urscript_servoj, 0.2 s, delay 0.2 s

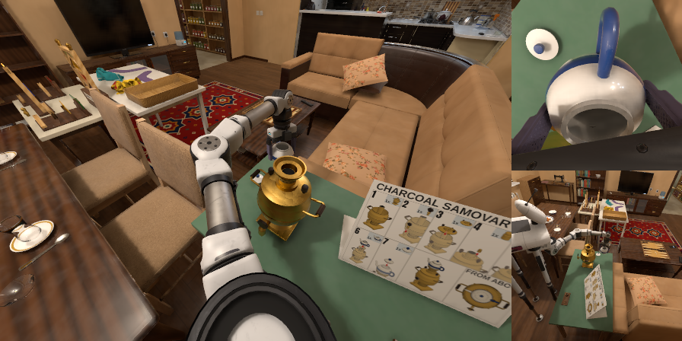R joints -27 94 90 63 76 97 -67, 847 -71 163, -18 -9 -98, 49 -87 -1, 103. Torso joints 560. Base. Camera 252 5 654, 70 4 -71, 6 -100 0
servoj([-0.4772, 1.6464, 1.5710, 1.1063, 1.3212, 1.6936, -1.1624])
rq_move(16)
set_torso([0.560])
set_base([0.000, 0.000, 0.0000])

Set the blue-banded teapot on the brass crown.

servoj([-0.4935, 1.7010, 1.5393, 1.1772, 1.2995, 1.7897, -0.9265])
rq_move(39)
